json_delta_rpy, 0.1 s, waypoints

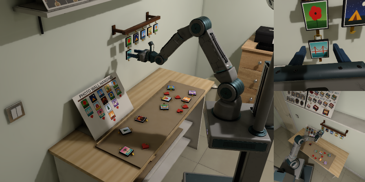R 662 -351 393, 90 -43 -4, -43 -90 -1, 71. Base. Camera 388 1290 1061, 13 -85 -50, -99 -14 -1

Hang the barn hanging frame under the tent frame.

{"arm": {"position": {"x": -82.0, "y": 8.4, "z": -50.0}, "rotation": {"roll": 25.5, "pitch": 1.2, "yaw": -1.9}}, "base": {"forward": -0.1, "left": 0.0, "turn_left": 0.0}}
